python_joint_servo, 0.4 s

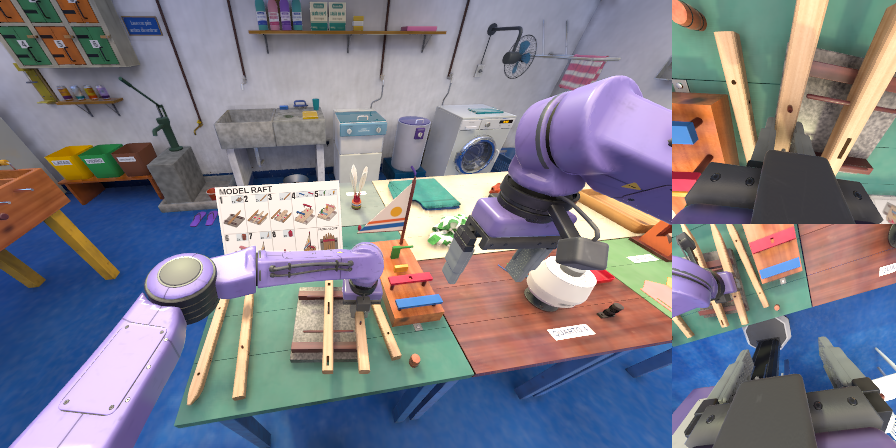R joints 152 63 66 119 -1 -134 106, 349 -242 378, 0 0 -100, 0 -100 0, 94. L joints 91 3 78 80 -59 -94 -77, 463 -82 67, 0 0 -100, 3 100 0, 25. Torso joints 728. Base. Head -2 39. Camera 136 -4 655, 77 -3 -63, -4 -100 0
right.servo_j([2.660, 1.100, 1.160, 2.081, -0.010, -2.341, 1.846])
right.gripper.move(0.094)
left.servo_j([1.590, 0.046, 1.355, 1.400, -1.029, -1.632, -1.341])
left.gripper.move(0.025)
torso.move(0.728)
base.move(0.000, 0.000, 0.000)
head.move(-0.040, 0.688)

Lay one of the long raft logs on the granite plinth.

left.servo_j([1.595, 0.085, 1.347, 1.438, -1.035, -1.622, -1.347])
left.gripper.move(0.001)
